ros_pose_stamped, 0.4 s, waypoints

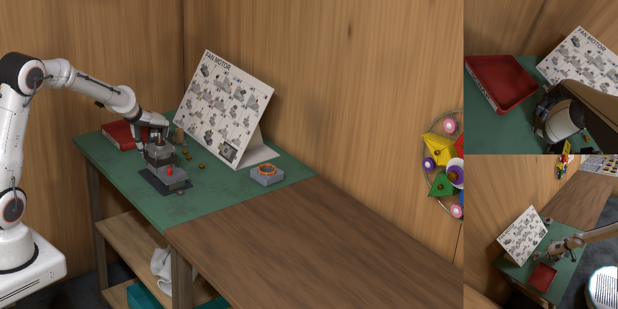R 678 148 22, 4 1 -100, 98 17 4, 10, tips 21 50 177, 34 81 178, 9 81 178, -15 61 79, -31 59 72. Camera -601 -1577 1217, 61 62 -49, 72 -69 2
pose: {position: {x: 0.6781, y: 0.1480, z: 0.0223}, orientation: {x: 0.642, y: 0.766, z: 0.015, w: 0.011}}
gripper: {position: 0.0097}
thumb: {thumb_x: 0.0212, thumb_y: 0.0499, thumb_z: 0.1768}
index: {index_x: 0.0344, index_y: 0.0811, index_z: 0.1780}
middle: {middle_x: 0.0088, middle_y: 0.0806, middle_z: 0.1778}
ring: {ring_x: -0.0147, ring_y: 0.0612, ring_z: 0.0792}
little: {little_x: -0.0311, little_y: 0.0592, little_z: 0.0719}

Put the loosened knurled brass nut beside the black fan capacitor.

pose: {position: {x: 0.6781, y: 0.1485, z: 0.0325}, orientation: {x: 0.642, y: 0.766, z: 0.015, w: 0.011}}
gripper: {position: 0.0173}
thumb: {thumb_x: 0.0212, thumb_y: 0.0453, thumb_z: 0.1767}
index: {index_x: 0.0346, index_y: 0.0866, index_z: 0.1781}
middle: {middle_x: 0.0088, middle_y: 0.0860, middle_z: 0.1780}
ring: {ring_x: -0.0150, ring_y: 0.0610, ring_z: 0.0800}
little: {little_x: -0.0311, little_y: 0.0592, little_z: 0.0729}
